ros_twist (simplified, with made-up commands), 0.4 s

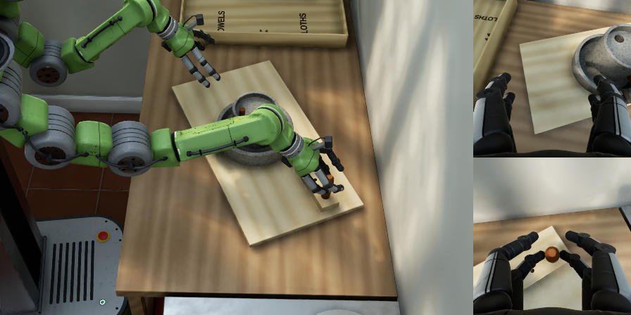R 800 -207 108, 69 -16 -71, -23 -97 0, 42, tips 18 -29 147, 18 29 147, -18 20 147, -18 -20 147. L 532 197 147, 65 -1 -76, 0 -100 1, 126, tips 18 74 147, 18 -74 147, -18 -73 147, -18 73 147. Base. Camera 420 -1074 1333, 10 61 -78, 99 -12 3

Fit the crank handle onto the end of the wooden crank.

right_twist: {linear: {x: 0.000, y: 0.000, z: 0.000}, angular: {x: 0.00, y: 0.00, z: 0.00}}
right_gripper: {position: 0.042}
right_thumb: {thumb_x: 0.000, thumb_y: 0.000, thumb_z: 0.000}
right_index: {index_x: 0.000, index_y: 0.000, index_z: 0.000}
right_middle: {middle_x: 0.000, middle_y: -0.020, middle_z: -0.005}
right_ring: {ring_x: 0.000, ring_y: 0.021, ring_z: -0.006}
left_twist: {linear: {x: 0.000, y: 0.000, z: 0.000}, angular: {x: 0.00, y: 0.00, z: 0.00}}
left_gripper: {position: 0.126}
left_thumb: {thumb_x: 0.000, thumb_y: 0.000, thumb_z: 0.000}
left_index: {index_x: 0.000, index_y: 0.000, index_z: 0.000}
left_middle: {middle_x: 0.000, middle_y: 0.000, middle_z: 0.000}
left_ring: {ring_x: 0.000, ring_y: 0.000, ring_z: 0.000}
cmd_vel: {linear: {x: 0.000, y: 0.000}, angular: {z: 0.000}}
